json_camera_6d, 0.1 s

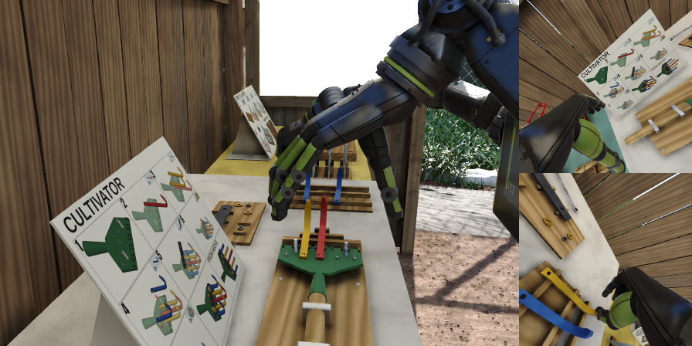R 87 -31 1354, 2 75 66, -99 -7 12, 10, tips 16 29 124, 15 65 125, 6 44 74, -10 41 66, -22 39 60. L 83 35 511, 1 96 28, 99 4 -16, 96, tips 15 12 123, 21 -106 124, 4 -106 125, -13 -107 122, -28 -104 102. Base. Camera 451, -1 -96 -28
{"right": {"position": [0.087, -0.031, 1.354], "rotation": [-0.136, 0.657, -0.742, -0.990, -0.072, 0.118], "gripper": 0.010, "thumb": [0.016, 0.029, 0.124], "index": [0.015, 0.065, 0.125], "middle": [0.006, 0.044, 0.074], "ring": [-0.010, 0.041, 0.066], "little": [-0.022, 0.039, 0.060]}, "left": {"position": [0.083, 0.035, 0.511], "rotation": [0.160, -0.279, 0.947, 0.987, 0.037, -0.156], "gripper": 0.096, "thumb": [0.015, 0.012, 0.123], "index": [0.021, -0.106, 0.124], "middle": [0.004, -0.106, 0.125], "ring": [-0.013, -0.107, 0.122], "little": [-0.028, -0.104, 0.102]}, "base": [0.000, 0.000, 0.000]}

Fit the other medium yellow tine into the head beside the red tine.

{"right": {"position": [0.087, -0.027, 1.356], "rotation": [-0.136, 0.657, -0.742, -0.990, -0.072, 0.119], "gripper": 0.010, "thumb": [0.016, 0.029, 0.124], "index": [0.015, 0.064, 0.125], "middle": [0.006, 0.044, 0.075], "ring": [-0.010, 0.041, 0.066], "little": [-0.021, 0.039, 0.060]}, "left": {"position": [0.083, 0.035, 0.511], "rotation": [0.160, -0.279, 0.947, 0.987, 0.037, -0.156], "gripper": 0.096, "thumb": [0.015, 0.012, 0.123], "index": [0.021, -0.106, 0.124], "middle": [0.004, -0.106, 0.125], "ring": [-0.013, -0.107, 0.122], "little": [-0.028, -0.104, 0.102]}, "base": [0.000, 0.000, 0.000]}
